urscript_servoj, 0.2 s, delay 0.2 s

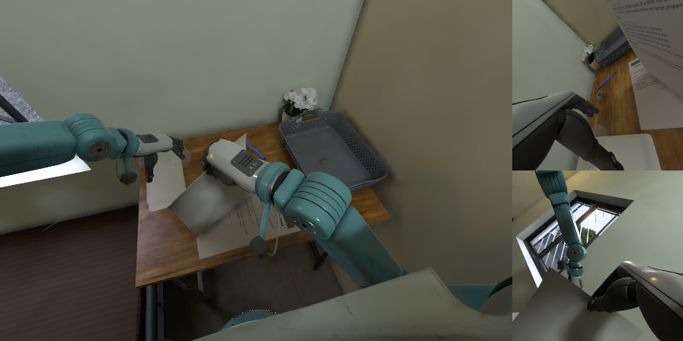R joints 7 13 -35 141 4 -55 8, 403 0 293, 54 40 -74, 59 44 67, 0, tips 15 41 126, 16 53 126, 6 44 66. L joints 94 32 -116 86 76 -26 9, 561 121 146, 10 8 -99, -60 80 0, 95, tips 15 9 124, 21 -99 126, 4 -103 126. Torso joints 343. Camera 127 -19 640, 58 -15 -80, -26 -97 0
servoj([0.1271, 0.2214, -0.6087, 2.4553, 0.0747, -0.9619, 0.1458]) # right
rq_move(255) # right
set_thumb([0.015, 0.041, 0.126]) # right
set_index([0.016, 0.053, 0.126]) # right
set_middle([0.006, 0.044, 0.066]) # right
servoj([1.6342, 0.5663, -2.0300, 1.4999, 1.3343, -0.4593, 0.1501]) # left
rq_move(3) # left
set_thumb([0.015, 0.009, 0.124]) # left
set_index([0.021, -0.099, 0.126]) # left
set_middle([0.004, -0.103, 0.126]) # left
set_torso([0.343])

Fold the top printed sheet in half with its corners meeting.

set_thumb([0.015, 0.051, 0.123]) # right
set_index([0.018, 0.044, 0.123]) # right
set_middle([0.006, 0.044, 0.067]) # right
rq_move(2) # left
set_index([0.021, -0.103, 0.125]) # left
